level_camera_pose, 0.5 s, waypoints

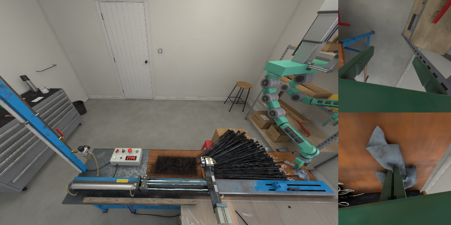R 1184 1059 460, 5 97 -24, 98 0 21, 2. L 1622 808 790, 0 100 0, 100 0 5, 104. Base. Camera 1782, 1 64 77, 100 -1 0
R796765365505597476598500521002 L906702447500600500600500505104 B500500500

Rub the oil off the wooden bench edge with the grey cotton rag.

R790767386501600491598501521000 L906702448
